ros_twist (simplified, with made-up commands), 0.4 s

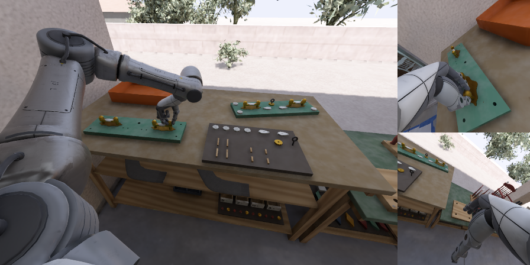R 501 -451 254, 0 0 -100, 100 0 0, 104, tips 9 -10 133, 25 112 135, 7 113 135, -11 113 131. L 582 452 67, 0 0 -100, 40 -92 0, 11, tips 16 -35 134, 26 -64 136, 7 -61 135, -11 -47 60. Base. Head 29 39. Camera 129 42 481, 68 38 -63, 49 -87 0

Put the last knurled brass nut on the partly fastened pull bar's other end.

right_twist: {linear: {x: 0.000, y: 0.000, z: 0.000}, angular: {x: 0.00, y: 0.00, z: 0.00}}
right_gripper: {position: 0.104}
right_thumb: {thumb_x: 0.000, thumb_y: 0.000, thumb_z: 0.000}
right_index: {index_x: 0.000, index_y: 0.000, index_z: 0.000}
right_middle: {middle_x: 0.000, middle_y: 0.000, middle_z: 0.000}
right_ring: {ring_x: 0.000, ring_y: 0.000, ring_z: 0.000}
left_twist: {linear: {x: 0.000, y: 0.001, z: -0.001}, angular: {x: 0.01, y: 0.00, z: -0.54}}
left_gripper: {position: 0.000}
left_thumb: {thumb_x: -0.002, thumb_y: 0.000, thumb_z: 0.000}
left_index: {index_x: 0.000, index_y: 0.000, index_z: 0.000}
left_middle: {middle_x: 0.000, middle_y: 0.000, middle_z: 0.000}
left_ring: {ring_x: 0.000, ring_y: 0.000, ring_z: 0.000}
cmd_vel: {linear: {x: 0.000, y: 0.000}, angular: {z: 0.000}}
head: {pan: 0.00, tilt: 0.00}
